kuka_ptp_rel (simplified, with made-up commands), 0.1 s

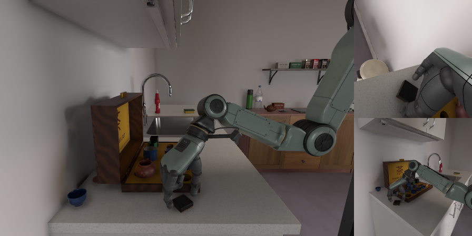R joints -7 14 99 18 -81 -29, 627 145 30, 0 0 -100, 79 61 0, 40, tips 19 15 149, 19 97 150, 7 52 89, -13 48 79. Torso joints 737. Base. Camera 628 582 354, 3 -97 -23, -100 -3 0

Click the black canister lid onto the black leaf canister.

PTP_REL {A1 0.00, A2 -0.10, A3 -0.39, A4 0.02, A5 0.46, A6 -0.15}
GRIP(39.8)
